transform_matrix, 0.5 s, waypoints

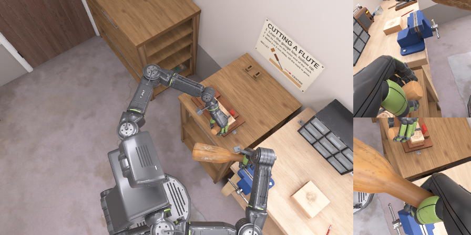R 472 -85 1098, -37 -27 -89, 52 73 -44, 0, tips 13 52 117, 20 39 121, 5 35 117, -11 44 118, -27 47 108. L 463 146 1001, -20 -18 -96, -51 86 -5, 32, tips 5 -20 123, 22 -65 125, 5 -68 125, -13 -68 123, -27 -65 109. Base. Camera 107 -254 2278, 14 39 -91, 93 -37 -2
right matrix: -0.771 0.516 -0.374 0.472 0.623 0.734 -0.271 -0.085 0.135 -0.442 -0.887 1.098; gripper: 0.000; thumb: 0.013 0.052 0.117; index: 0.020 0.039 0.121; middle: 0.005 0.035 0.117; ring: -0.011 0.044 0.118; little: -0.027 0.047 0.108
left matrix: -0.839 -0.506 -0.202 0.463 -0.477 0.861 -0.176 0.146 0.263 -0.051 -0.964 1.001; gripper: 0.032; thumb: 0.005 -0.020 0.123; index: 0.022 -0.065 0.125; middle: 0.005 -0.068 0.125; ring: -0.013 -0.068 0.123; little: -0.027 -0.065 0.109
base: 0.000 0.000 0.000

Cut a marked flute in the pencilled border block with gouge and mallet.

right matrix: -0.759 0.522 -0.390 0.472 0.633 0.732 -0.253 -0.085 0.153 -0.438 -0.886 1.100; thumb: 0.022 0.082 0.098; index: 0.017 0.019 0.107; middle: 0.005 0.035 0.118; ring: -0.011 0.043 0.119; little: -0.026 0.047 0.108
left matrix: -0.944 -0.319 -0.082 0.503 -0.315 0.947 -0.060 0.086 0.097 -0.031 -0.995 0.961; gripper: 0.017; thumb: 0.013 -0.063 0.108; index: 0.021 -0.045 0.117; middle: 0.005 -0.055 0.120; ring: -0.012 -0.059 0.120; little: -0.028 -0.066 0.109
